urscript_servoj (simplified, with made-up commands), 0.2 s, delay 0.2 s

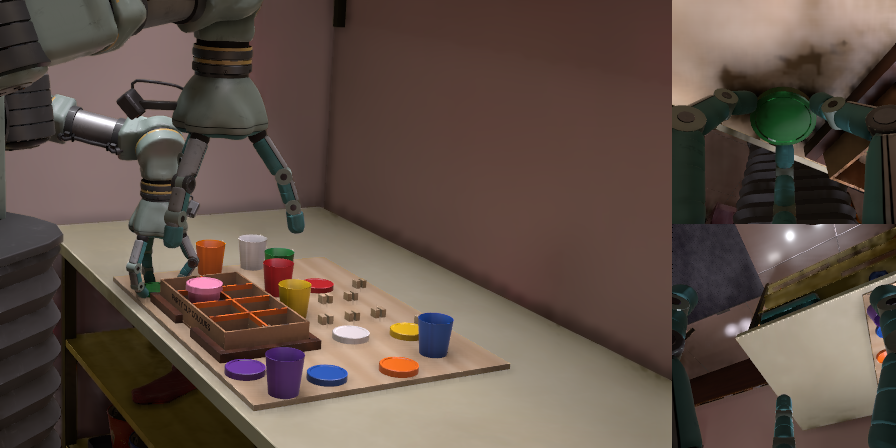R joints 112 4 -87 84 -109 119 131, 449 56 311, 0 0 -100, 0 100 0, 142, tips 0 -82 147, 71 41 147, -71 41 147. L joints 98 141 -111 121 -133 96 -23, 29 582 23, 0 0 -100, 92 40 0, 50, tips 0 32 146, 29 -16 146, -30 -16 146. Torso joints 359. Base. Camera 1019 -914 598, -40 88 -25, 91 42 6
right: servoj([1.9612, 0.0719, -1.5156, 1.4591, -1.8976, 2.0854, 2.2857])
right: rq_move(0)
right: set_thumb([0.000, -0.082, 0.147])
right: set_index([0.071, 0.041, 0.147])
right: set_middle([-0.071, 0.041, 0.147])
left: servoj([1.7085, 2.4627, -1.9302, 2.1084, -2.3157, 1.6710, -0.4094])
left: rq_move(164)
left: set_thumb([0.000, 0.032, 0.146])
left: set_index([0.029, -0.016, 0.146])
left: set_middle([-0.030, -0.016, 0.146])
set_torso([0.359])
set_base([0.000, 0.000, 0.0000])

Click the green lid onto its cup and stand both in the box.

left: servoj([1.6994, 2.4589, -1.9107, 2.1081, -2.3058, 1.6771, -0.4129])
left: rq_move(193)
left: set_thumb([0.000, 0.006, 0.134])
left: set_index([-0.005, 0.002, 0.127])
left: set_middle([0.004, 0.002, 0.127])
set_base([0.000, 0.000, 0.0002])
